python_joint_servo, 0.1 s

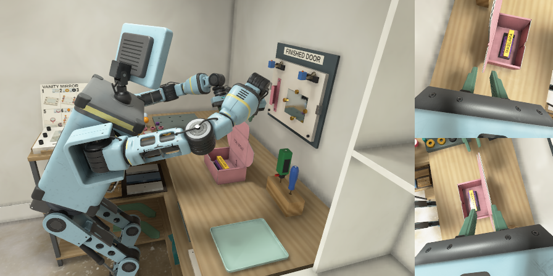R joints 130 14 -65 50 103 -97 -52, 640 -63 1129, 3 50 -86, 99 7 8, 33. L joints 121 39 -69 79 99 -85 -43, 630 187 1040, 19 -46 -87, -98 -14 -15, 29. Torso joints 366. Base. Camera 236 -1100 1549, 20 88 -43, 98 -20 4
right.servo_j([2.277, 0.238, -1.128, 0.869, 1.789, -1.689, -0.912])
right.gripper.move(0.033)
left.servo_j([2.104, 0.678, -1.198, 1.372, 1.734, -1.479, -0.756])
left.gripper.move(0.029)
torso.move(0.366)
base.move(0.000, 0.000, 0.000)

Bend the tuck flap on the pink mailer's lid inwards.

right.servo_j([2.269, 0.194, -1.134, 0.779, 1.765, -1.669, -0.976])
left.servo_j([2.104, 0.678, -1.198, 1.373, 1.735, -1.479, -0.755])
